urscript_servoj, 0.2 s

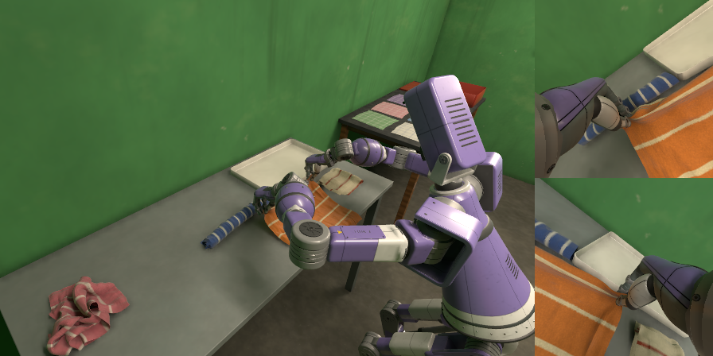R joints 99 35 -65 101 37 -81 58, 620 -102 932, 11 0 -99, 99 1 11, 0, tips 16 37 125, 22 50 126, 5 50 126, -13 47 122. L joints 123 53 -98 105 51 -61 65, 615 207 933, 12 1 -99, -99 -2 -12, 0, tips 14 -39 125, 22 -50 125, 6 -50 127, -12 -46 122. Torso joints 375. Base. Camera 18 922 1702, 53 -64 -56, -75 -66 5
servoj([1.7232, 0.6077, -1.1375, 1.7691, 0.6525, -1.4214, 1.0085]) # right
rq_move(255) # right
set_thumb([0.016, 0.037, 0.125]) # right
set_index([0.022, 0.050, 0.126]) # right
set_middle([0.005, 0.050, 0.126]) # right
set_ring([-0.013, 0.047, 0.122]) # right
servoj([2.1525, 0.9277, -1.7103, 1.8299, 0.8848, -1.0595, 1.1431]) # left
rq_move(255) # left
set_thumb([0.014, -0.039, 0.125]) # left
set_index([0.022, -0.050, 0.125]) # left
set_middle([0.006, -0.050, 0.127]) # left
set_ring([-0.012, -0.046, 0.122]) # left
set_torso([0.375])
set_base([0.000, 0.000, 0.0000])

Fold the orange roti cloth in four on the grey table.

servoj([1.7598, 0.6266, -1.1179, 1.8357, 0.6204, -1.4426, 1.0317]) # right
set_thumb([0.019, 0.073, 0.107]) # right
set_index([0.018, 0.030, 0.116]) # right
set_middle([0.005, 0.039, 0.120]) # right
set_ring([-0.013, 0.048, 0.122]) # right
servoj([2.2079, 0.9628, -1.7003, 1.8935, 0.8445, -1.0693, 1.1666]) # left
set_thumb([0.019, -0.074, 0.108]) # left
set_index([0.018, -0.029, 0.115]) # left
set_middle([0.005, -0.038, 0.120]) # left
